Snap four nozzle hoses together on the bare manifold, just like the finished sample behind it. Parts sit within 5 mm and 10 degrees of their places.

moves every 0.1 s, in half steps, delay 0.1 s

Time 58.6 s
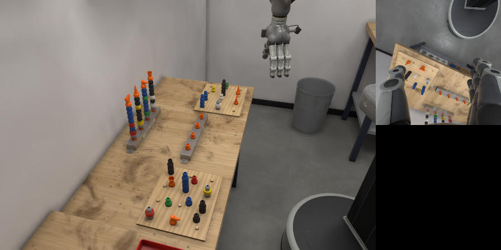C536 R586647556500600500513500401152t500408676i530590678m500590678r470590678e650525503

hold
B505500500
B516500500
B531500499
B544500499
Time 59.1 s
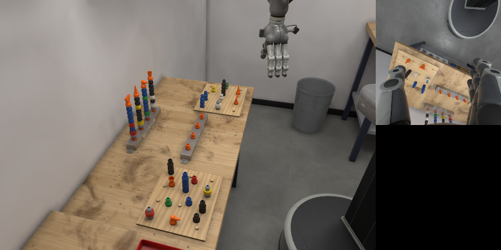C536 R582646556500600500513500401152t500408676i530590678m500590678r470590678e647525502

B553500499
B556500498
B553500498
B546500499
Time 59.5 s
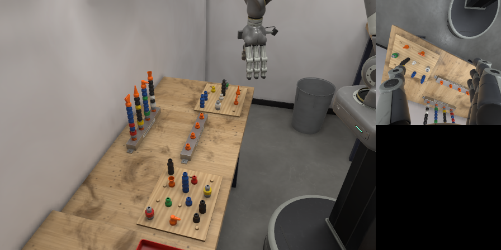C536 R561647554500600500513500401152t500408676i530590678m500590678r470590678e625525500

B535500499
B520500499
hold
hold
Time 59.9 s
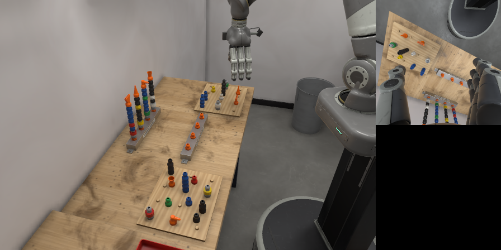C536 R545647552501600500512500401152t500408676i530590678m500590678r470590678e610525498

hold
hold
hold
Ri500505498r500505498
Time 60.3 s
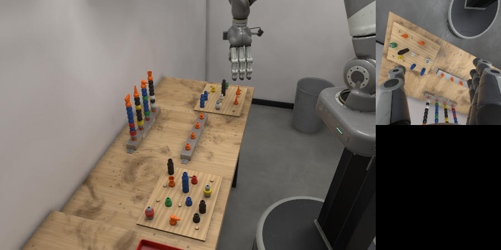C536 R546647552500600500512500401152t500408676i530590678m500590678r470590678e610525498

Ri500516492r500516492
R500500500i500523488r500523488
Ri500523486r500523486
Ri500519487r500519487
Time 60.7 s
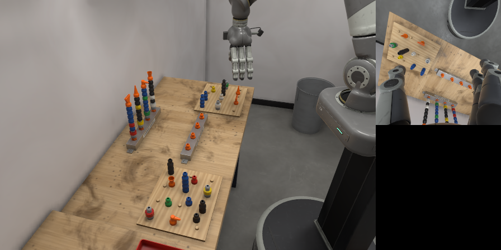C536 R546647552500600500512500401152t500408676i530608670m500590678r470608670e610525498

Ri500513489r500513489
Ri500509493r500509493
hold
Rt500504500m500497500
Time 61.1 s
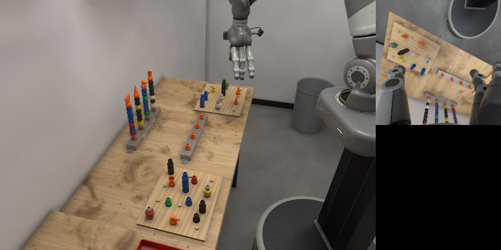C536 R546647552500600500512500401152t500407676i530624657m500590678r470624657e610525498

R499496494500502500500t500512500m500489500
R496490485500504500500m500488500
R493492475500506500500t500510499m500489499
R491498467500510500500t500508499m500490499
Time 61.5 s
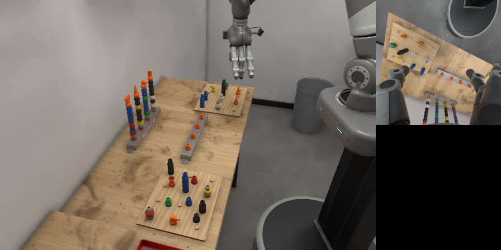C536 R546645550500600500510500401138t500418676i530624658m500579679r470624657e610524497

R488504458500512500500t500508500m500489500
R486506451500512500500t500507500m500488500
R485510448500514500500t500507500m500488500
R484512447499514502500t500507500m500488500
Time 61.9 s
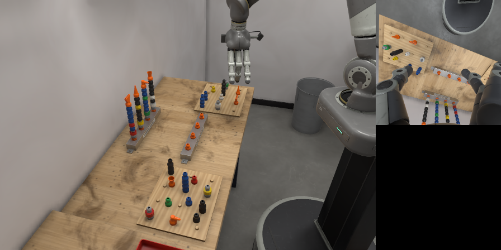C536 R543646540500600500501500400116t500426676i530624658m500566678r470624658e610523493

R485514445497514500500t500507500m500488500
R486512446498514499500t500508500m500488500
R486514446500514500500t500509500m500488500
R485516448499514502500t500509500m500488500
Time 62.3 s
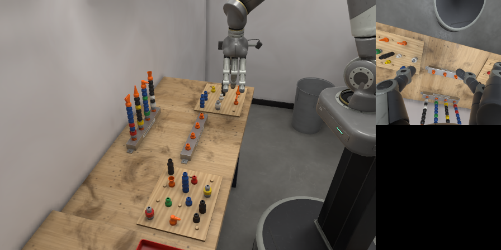C536 R539649528500600500489500401095t500434676i530624658m500552678r470624658e609522489

R486516446499514502500t500510500m500488500
R485516445500514500500t500510500m500488500
R485516445498514499500t500510500m500488500
R485516448497514500500t500509500m500488500
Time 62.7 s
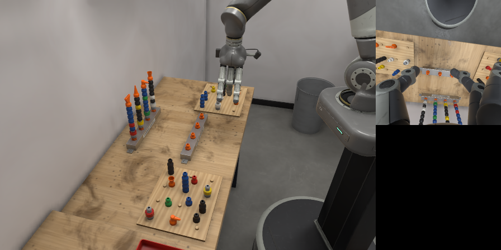C536 R536653516500600500478500402071t500444676i530624658m500538678r470624658e607521486

R485518448499514502500t500511500m500489500
R486518446500512500500t500512500m500495500
R485516445500512500500t500512500m500496500
R485518448499514502500t500512500
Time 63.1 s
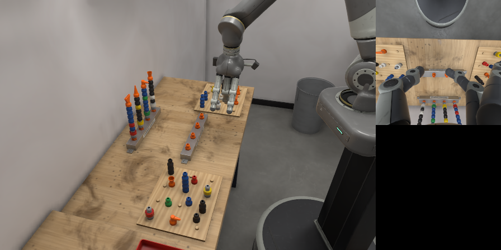C536 R533656506499600499469499405050t500454676i530624658m500527678r470624658e604522483

R487518449499514502500t500513499
R485518448499514502500t500503499m500496499
R484518447499514502500t500511497i500498501m500483494r500498502
R485518448498514499500t500505500i500501499m500500501r500501499
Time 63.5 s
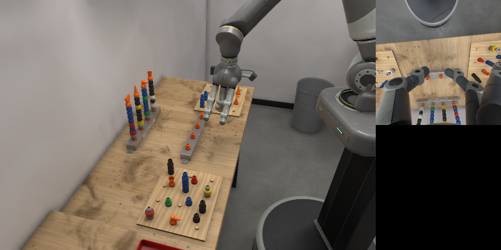C536 R529661493499600499458499409035t500466676i530624658m500524678r470624658e600523481

R485518448498514499500t500504500m500504501r500501499
R485520448499514502500t500500501m500507503
R486520446499514502500t500501501m500504501
R486520446499514502500
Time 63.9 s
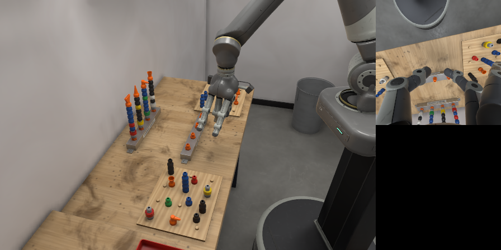C536 R526665481499600499448498415030t500470675i530623659m500524678r470623658e595524478

R485518448499512502500t500502500
R485518448499512502500m500501500
R487520449500514500500i500502498
R485520448500514500500
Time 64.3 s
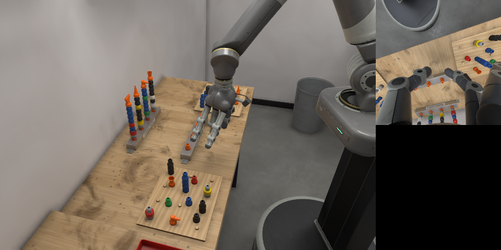C536 R523670470498600499439498421030t500472676i530623658m500525678r470623658e590526474

R485520448499514502500
R487522449499514502500
R487522449499514502500i500503497
R485522448497514500500
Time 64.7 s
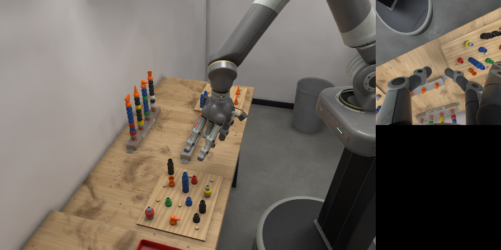C536 R520674460498600499431498427030t500472676i530623659m500525678r470623658e584529469

R485522448497514500500
R487522449500512500500
R485522448500512500500
R487524449499514502500
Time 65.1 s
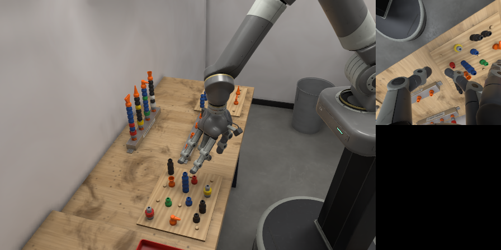C536 R516680447498600498423497436030t500472676i530622659m500525678r470623658e578533463

R486524451499514502500
R486524451499514502500
R486526454499512502500
R488524458500512500500
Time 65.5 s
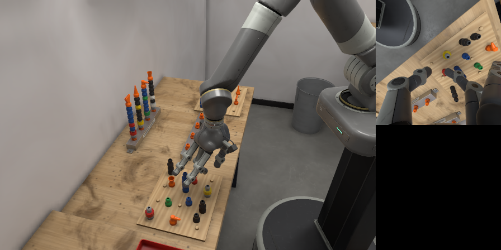C536 R513685437497600498417497444030t500472676i530622659m500525678r470623658e573537456

R491522464500510500500
R492520470499508502500
R495518479499506502500
R496514488499504502500
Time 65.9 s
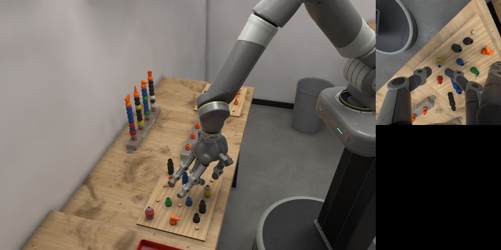C536 R511690428497600498413497451030t500472676i530622659m500525678r470623658e569542450

R499510494
hold
hold
R499516502
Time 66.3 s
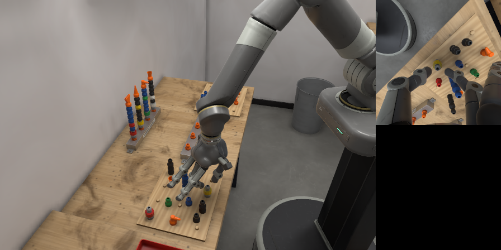C536 R510692427497600498412496452030t500472676i530622659m500525678r470623658e567543449

R498534503
R498538503
R499530502
R502516501
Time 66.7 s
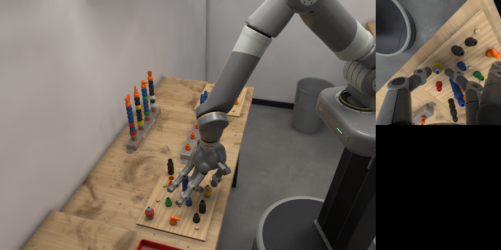C536 R510698428497600498412496452030t500472676i530622659m500525678r470623658e564547448

R500504500
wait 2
Rt500505500i500502498m500495500
hold
Rm500495500
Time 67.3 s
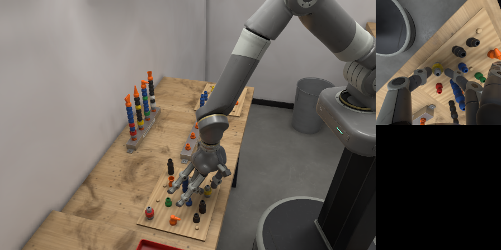C536 R510700428497600498412496452026t500474676i530622660m500524678r470623658e563548448

Rt500505500i500503497m500495500
Rt500505500m500495500
Rt500501500m500499500
Rt500502499i500503497m500495498r500501499
Rt500504498i500499500m500492496r500498502
R500490500i500498502m500492497r500495504
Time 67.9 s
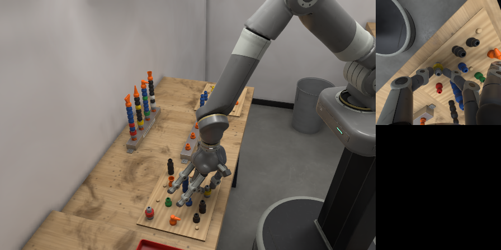C536 R510700428497600498412496452019t500477676i530621660m500520679r470623658e563548448

R500470500t500505499i500497502m500492498r500495504
R499444504500502500500t500505499i500499501r500495504
R498422516501508498500t500506498i500498501m500494498r500497502
R494422540501516498500t500507498i500498501m500492497r500498501
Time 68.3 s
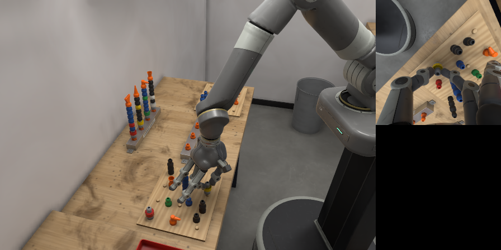C536 R510693428496600498412496453013t500479676i530614666m500516677r470615665e567544449

R488440572500524500500t500507498i500497502m500490497r500498502
R484460596500528500500i500492505r500499501
R482474605501530498500t500507498i500492505
R482486605501530498500t500508497i500492505m500490496r500499501
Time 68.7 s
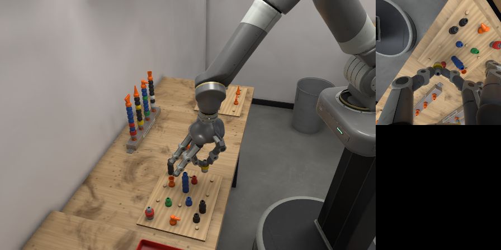C536 R507679442496600499405495468012t500480675i530611668m500516678r470610669e574536456

R481492607500532500500i500493504
R483496608500532500500i500494503r500498501
R483500608500530500500
R481506607500530500500i500496502
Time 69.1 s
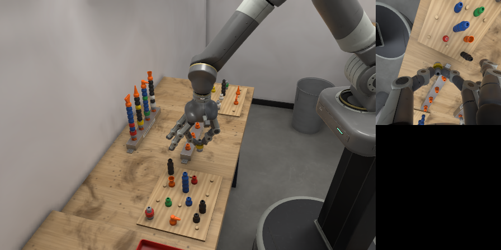C536 R504677466496600500400496491012t500480675i530602673m500516678r470607671e574536464

R483510608500532500500i500496502
R483514603502530501500
R484520599502528501500
R486526578500524500500
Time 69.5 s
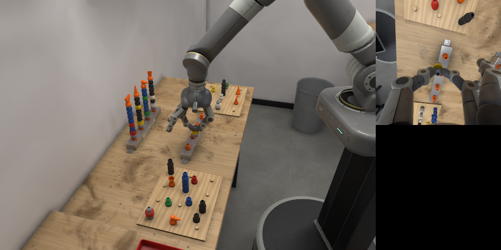C536 R500679487496600500401496512012t500480675i530598675m500516677r470603673e570540473

R490532552500516500500i500498500
R497526525502508501500
R500512507
hold
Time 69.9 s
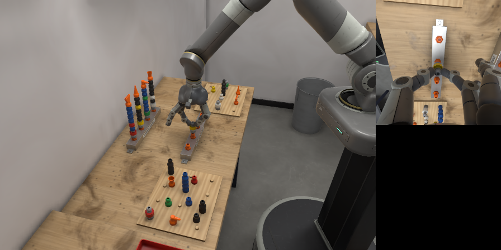C536 R498685502497600501404497527012t500480675i530595676m500516677r470603673e566546478

hold
R497504500
R497510500
R498516499
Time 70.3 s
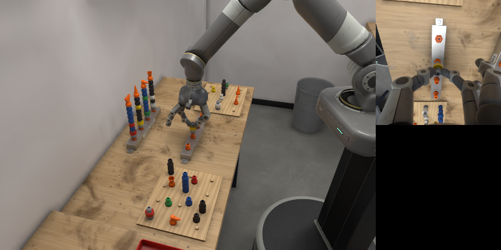C536 R498686502496600501404496528012t500480675i530595676m500516677r470603673e565546478

R500520500
R500520500
R500518500
R500516500
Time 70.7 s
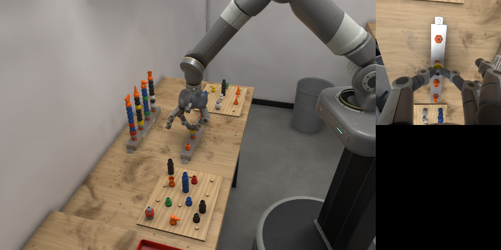C536 R498689502496600501404496528012t500480675i530595676m500516677r470603673e563548479

R501518498
R501520498
R501522498
hold
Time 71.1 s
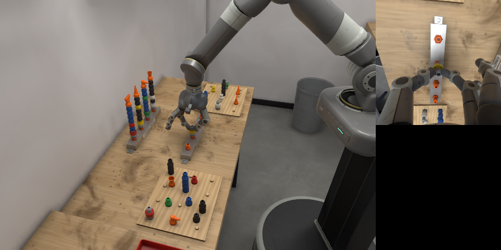C536 R497691502496600501404495528011t500481675i530595676m500516677r470603673e563549479

hold
R501512498
R501502498
R501498498
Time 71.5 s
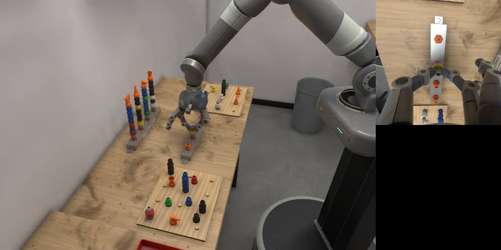C536 R498691502496600501404496528011t500481675i530595676m500516677r470603673e563549479

R500494500
R500494500
R498494499t500507498m500488496
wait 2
R500498500t500506498m500492497r500504498
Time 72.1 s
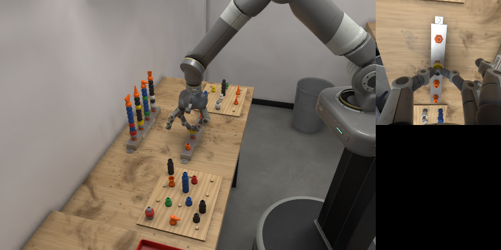C536 R498690502496600501404496528012t500480676i530595676m500515678r470603673e563548479

R501500498t500502499m500497499r500501499
Rt500499500m500501500r500499500
Rt500498500m500502500r500499501
Rt500497500m500503500
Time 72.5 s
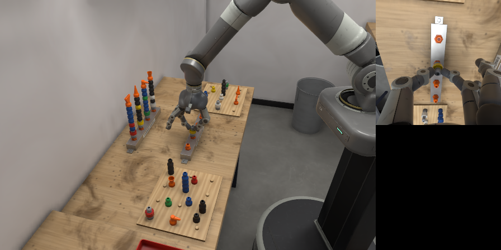C536 R498690502496600501404496528014t500479676i530595676m500517678r470603673e563548479

R500500500t500496500m500504500
Rt500493500i500514493m500508500r500510493
Rt500495500i500520489r500511492
R498492496t500497500i500517490r500517487
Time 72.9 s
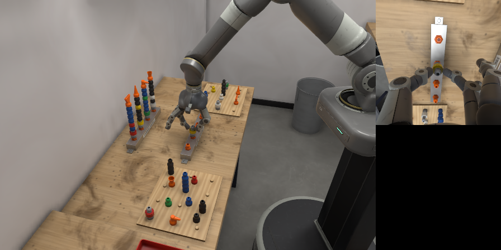C536 R498690502496600501404496528024t500474676i530601673m500522678r470607671e563548479

R496476488i500517488r500512491
R489468468i500512491r500510492
R478474438
R469484415i500505496r500503498
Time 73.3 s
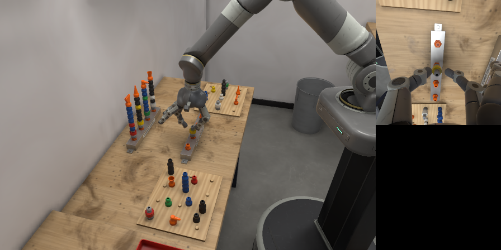C536 R496685497496600501404496528030t500472676i530621660m500526678r470623659e565546476

R465490407r500502498
R465492407i500502498
R465496407
R466500405
